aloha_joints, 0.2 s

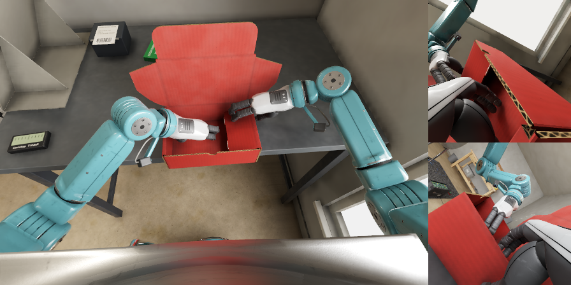R joints 29 24 -18 92 86 -77 -82, 473 -106 905, 23 43 -87, -15 90 40, 54, tips 15 14 124, 21 83 125, 4 84 125. L joints 27 20 -39 111 42 -70 -49, 438 35 867, 39 -2 -92, -3 100 -3, 72, tips 12 -3 124, 20 -92 125, 4 -89 125. Torso joints 329. Base. Camera 125 -3 1369, 51 -2 -86, -4 -100 0
[0.465, 0.348, -0.673, 1.938, 0.730, -1.222, -0.848, 0.75, 0.012, -0.003, 0.124, 0.020, -0.092, 0.125, 0.004, -0.089, 0.125, 0.513, 0.412, -0.313, 1.598, 1.500, -1.349, -1.425, 0.57, 0.015, 0.014, 0.124, 0.021, 0.083, 0.125, 0.004, 0.084, 0.125, 0.329, 0.000, 0.000, 0.000]

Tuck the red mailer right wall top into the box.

[0.463, 0.348, -0.677, 1.906, 0.728, -1.211, -0.863, 0.59, 0.015, -0.008, 0.124, 0.021, -0.087, 0.125, 0.004, -0.088, 0.125, 0.468, 0.441, -0.346, 1.729, 1.348, -1.272, -1.389, 0.44, 0.015, 0.021, 0.124, 0.021, 0.077, 0.125, 0.004, 0.078, 0.125, 0.328, 0.000, 0.000, 0.000]
